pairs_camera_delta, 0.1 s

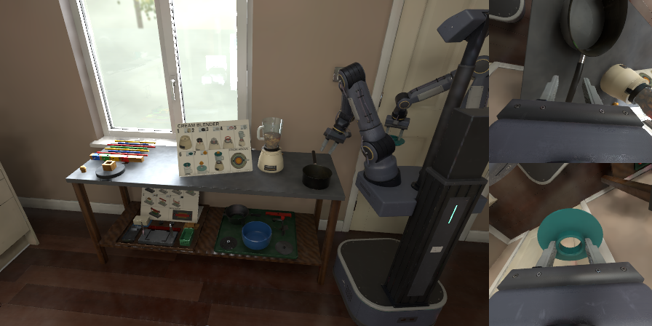R 826 -147 1530, 12 74 66, -87 -23 43, 55. L 458 -70 1540, -39 83 41, -91 -27 -31, 46. Base. Camera 811, 0 -88 -48

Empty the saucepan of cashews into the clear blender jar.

R: position x=+0 y=+0 z=+0 grip=-10 | L: position x=+4 y=-13 z=-5 rotation rx=+2.6 ry=+8.2 rz=-14.1 | base forward=+0 left=+0 turn_left=+0.0
